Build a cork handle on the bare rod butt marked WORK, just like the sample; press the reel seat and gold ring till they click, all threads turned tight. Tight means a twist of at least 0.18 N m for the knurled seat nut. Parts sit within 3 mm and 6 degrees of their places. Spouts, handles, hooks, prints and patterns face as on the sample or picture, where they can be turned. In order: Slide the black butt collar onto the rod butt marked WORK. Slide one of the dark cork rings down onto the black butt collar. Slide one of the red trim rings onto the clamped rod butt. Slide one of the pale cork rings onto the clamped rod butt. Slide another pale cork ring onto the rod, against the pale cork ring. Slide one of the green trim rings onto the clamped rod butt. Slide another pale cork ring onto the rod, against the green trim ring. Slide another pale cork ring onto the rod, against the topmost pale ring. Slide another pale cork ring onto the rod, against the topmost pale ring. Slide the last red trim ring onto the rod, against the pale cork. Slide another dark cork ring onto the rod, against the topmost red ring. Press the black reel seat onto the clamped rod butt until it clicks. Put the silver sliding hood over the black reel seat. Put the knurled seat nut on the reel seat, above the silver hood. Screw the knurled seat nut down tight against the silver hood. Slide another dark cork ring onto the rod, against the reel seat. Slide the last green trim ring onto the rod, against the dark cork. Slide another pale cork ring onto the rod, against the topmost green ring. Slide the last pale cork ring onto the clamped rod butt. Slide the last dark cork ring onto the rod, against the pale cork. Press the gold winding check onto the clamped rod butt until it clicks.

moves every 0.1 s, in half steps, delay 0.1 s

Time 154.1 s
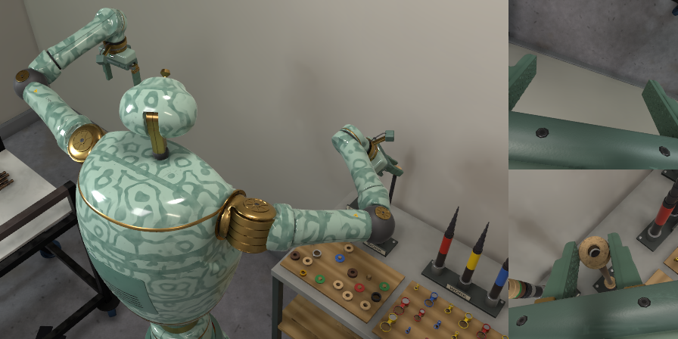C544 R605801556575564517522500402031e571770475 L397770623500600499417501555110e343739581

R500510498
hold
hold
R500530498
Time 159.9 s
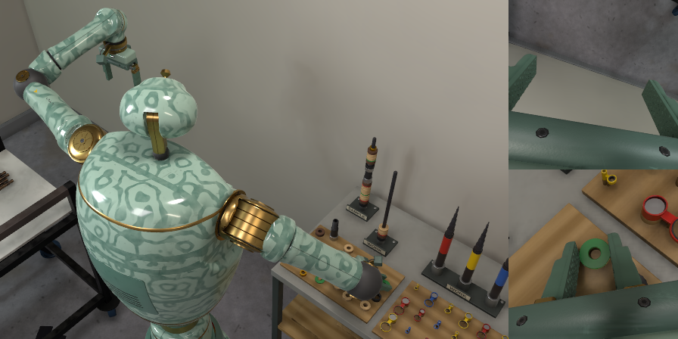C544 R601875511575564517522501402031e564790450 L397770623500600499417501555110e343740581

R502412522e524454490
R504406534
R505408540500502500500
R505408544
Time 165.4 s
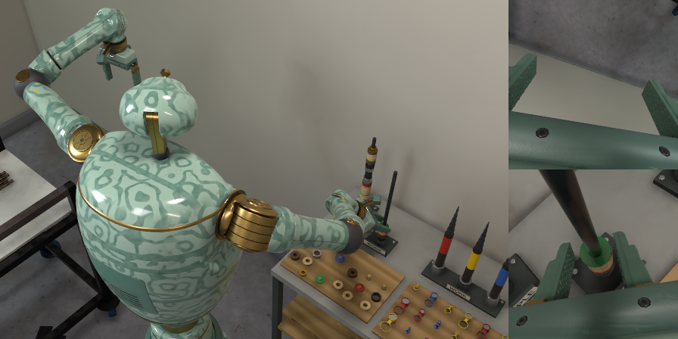C544 R605864557575564517521500402041e557792486 L397771623500600499417501555110e343740581

R466488490
R444492485
R432504481
R424522477
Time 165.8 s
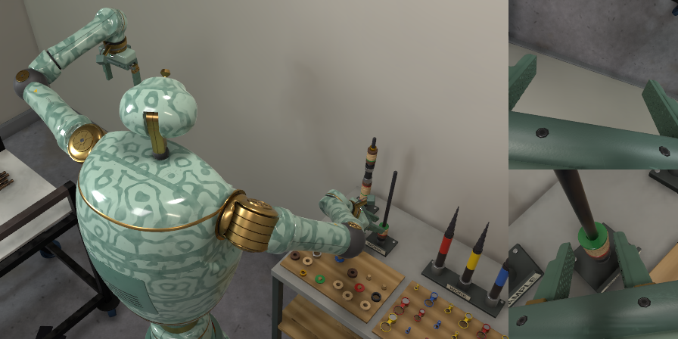C544 R597862554575564517522500402041e557794481 L397770623500600499417501555110e343739581

R420542473
R428548473
R444538479
R464524486
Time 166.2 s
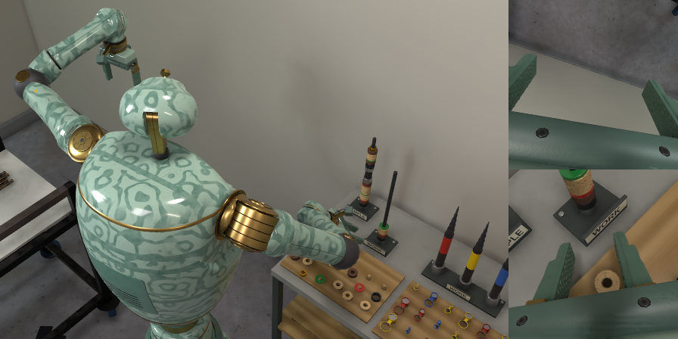C544 R581871549575564517521500402041e552801478 L397770623500600499417501555110e343739581

hold
hold
hold
hold
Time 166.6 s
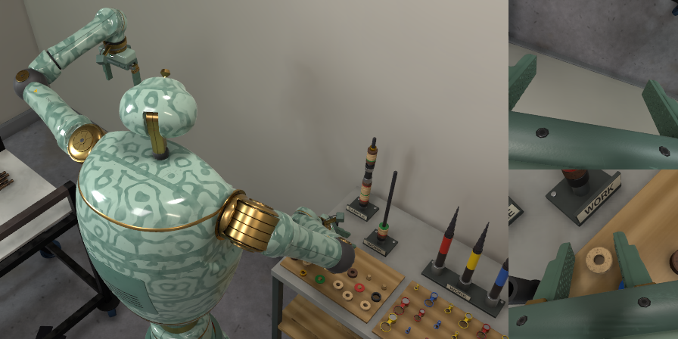C544 R577873548575564517521500402041e551802478 L397770623500600499417501555110e343739581

R500518498e498500508
R500536498
R500536500
R498530500
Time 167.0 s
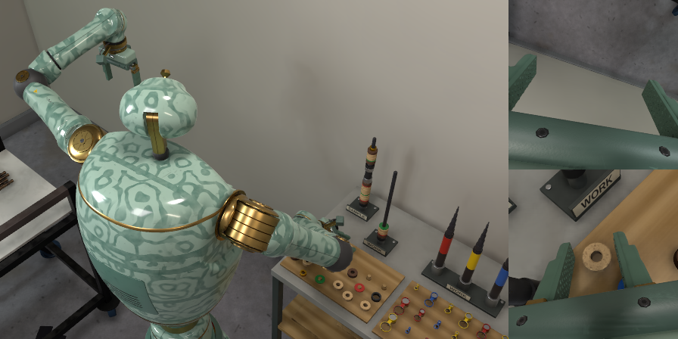C544 R578879548575564516521500402041e549803481 L397770623500600499417501555110e343740581

R498518498
hold
hold
R500500500500500500480
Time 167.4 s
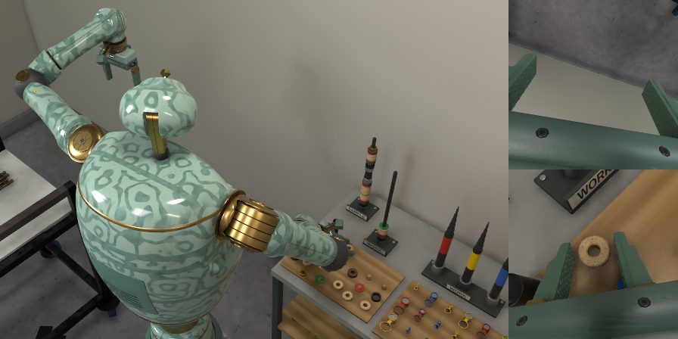C544 R577881548575564517521500402041e548804481 L397770623500600499417501555110e343740581

hold
hold
hold
R500494500
R500470500
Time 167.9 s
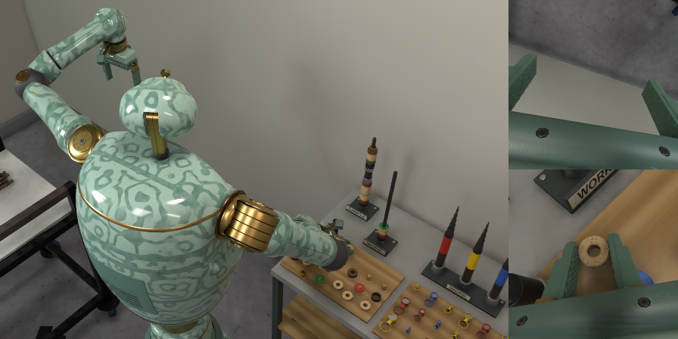C544 R577881548575564516521500402031e548804481 L397770623500600499417501555110e343740581

R502444500
R510418502
R516400504500500500500
R522394506e542458481
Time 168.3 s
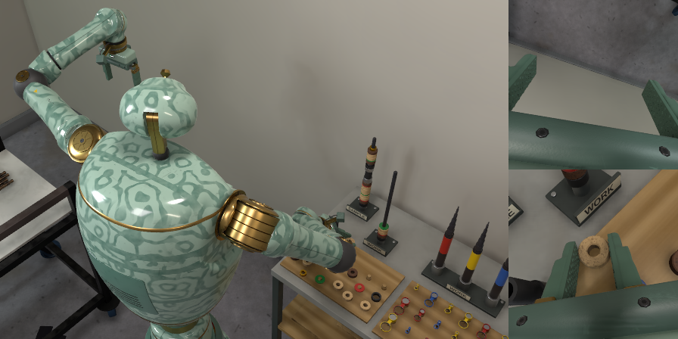C544 R578867548575564517522500402031e555799476 L397770623500600499417501555110e343740581

R526394508
R528392510
R528392508
R528394508
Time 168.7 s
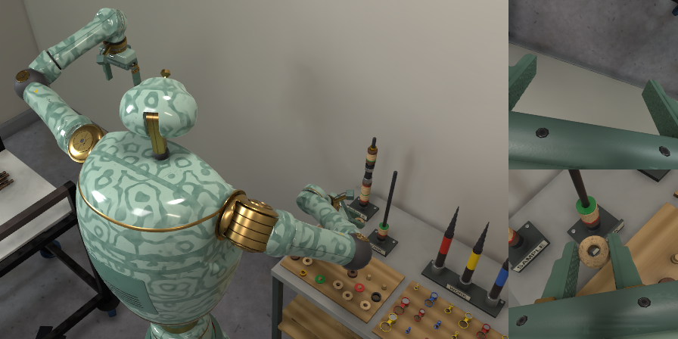C544 R584844550575564517522500402031e563790473 L397771623500600499417501555110e343740581

R528394508
R528394510
R526394510e520456504
R526394508
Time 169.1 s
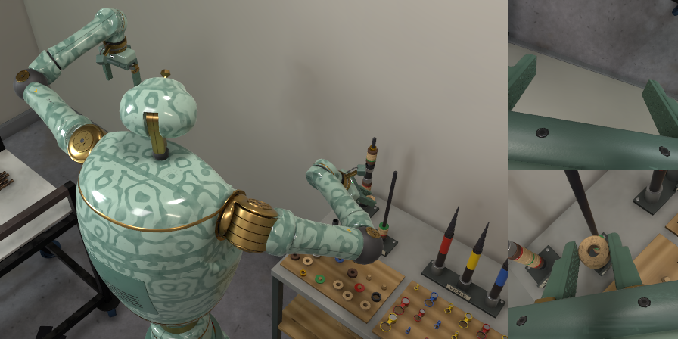C544 R590820551575564517522500402031e568781472 L397770623500600499417501555110e343740581

R526396508
R528406508
R532418510
R542450511
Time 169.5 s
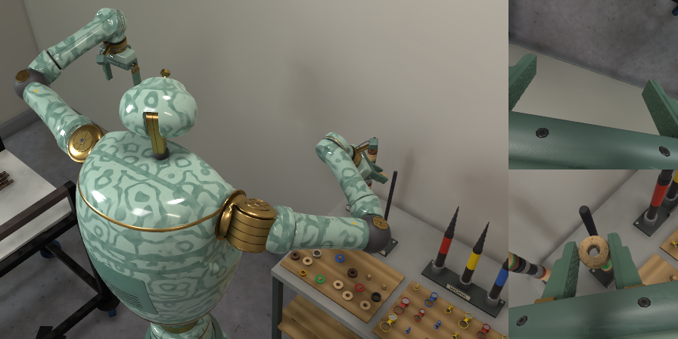C544 R595799553575564517522500402031e570773474 L397771623500600499417501555110e343740581

R548484513
R538508511
R520520506
R506516502
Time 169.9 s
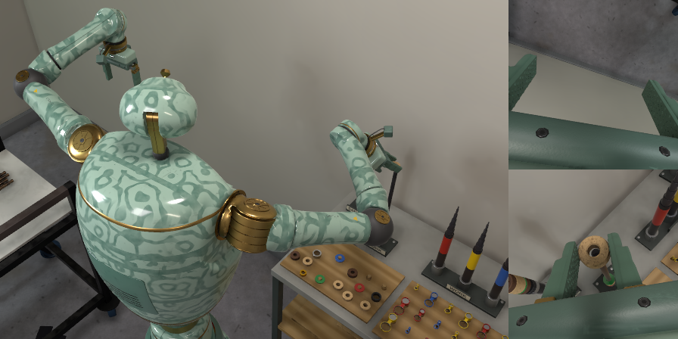C544 R604796556575564517522500402031e570772475 L397770623500600499417501555110e343740581

R500506500500500500500
hold
hold
R502502500
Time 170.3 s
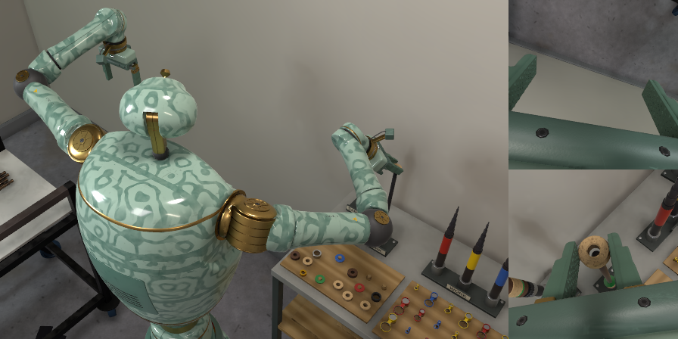C544 R604797556575564517522500402031e570772475 L397770623500600499417501555110e343740581

R504508500
R502518500
R500526500
R498518500
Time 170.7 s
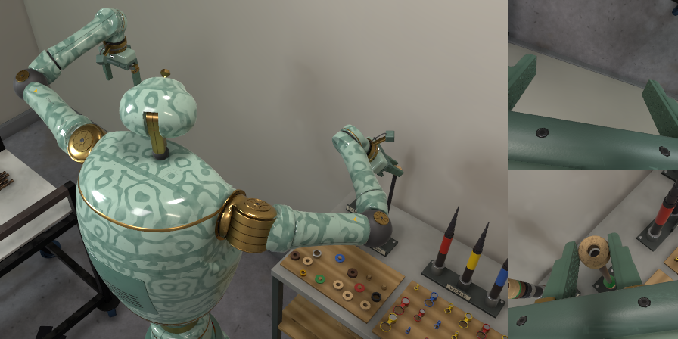C544 R605801556575564517522500402031e570773475 L397770623500600499417501555110e343740581

hold
R500506500
hold
R500508500
